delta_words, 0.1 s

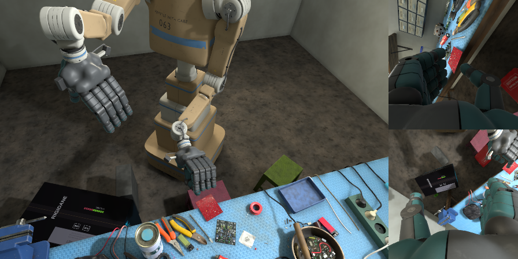R -299 527 546, 0 100 1, 88 0 -48, 156, tips 0 -96 181, 43 93 184, 14 93 184, -14 93 184, -43 93 184. L 51 881 453, 37 26 -89, -44 89 8, 34, tips 0 32 180, 43 -28 183, 14 -28 183, -14 -28 183, -43 -28 183. Camera 914, 2 76 65, 100 -3 0

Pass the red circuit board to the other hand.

R right 0 L left 1 down 12 away 6 tipnear 1 cw 3 tipright 9 open 1t500500500i500500500m500500500r500500500l500500501
